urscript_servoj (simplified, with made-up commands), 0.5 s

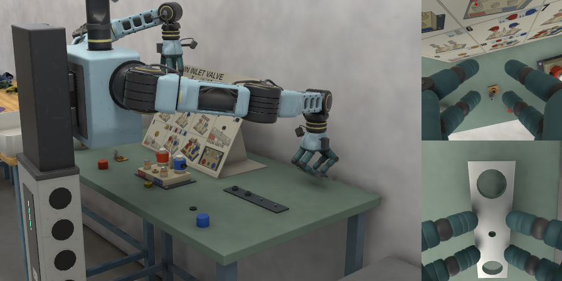R joints 81 26 -90 54 -94 82 -150, 606 -218 803, 0 0 -100, 100 -4 0, 21, tips 19 -18 108, 19 19 108, -19 19 108, -19 -18 108. L joints 114 69 -90 115 -73 106 -52, 402 284 1033, 0 0 -100, -17 -99 0, 24, tips 19 20 131, 19 -20 131, -19 -19 131, -19 19 131. Torso joints 622. Base. Camera -462 -1439 1354, 49 83 -27, 86 -51 -1
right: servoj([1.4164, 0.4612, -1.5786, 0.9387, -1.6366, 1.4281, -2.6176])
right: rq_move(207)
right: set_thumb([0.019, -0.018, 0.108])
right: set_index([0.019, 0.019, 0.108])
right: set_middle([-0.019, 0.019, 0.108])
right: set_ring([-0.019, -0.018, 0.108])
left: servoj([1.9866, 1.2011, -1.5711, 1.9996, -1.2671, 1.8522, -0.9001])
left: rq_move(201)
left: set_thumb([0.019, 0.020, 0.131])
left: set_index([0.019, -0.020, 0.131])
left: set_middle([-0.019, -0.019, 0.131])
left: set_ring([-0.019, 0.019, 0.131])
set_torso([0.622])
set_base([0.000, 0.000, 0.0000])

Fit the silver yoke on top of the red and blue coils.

right: servoj([1.5165, 0.6125, -1.5495, 1.3570, -1.6125, 1.5509, -2.3830])
right: rq_move(241)
right: set_thumb([0.019, -0.009, 0.102])
right: set_index([0.019, 0.005, 0.098])
right: set_middle([-0.019, 0.005, 0.098])
right: set_ring([-0.019, -0.005, 0.099])
left: rq_move(200)
left: set_thumb([0.019, 0.020, 0.132])
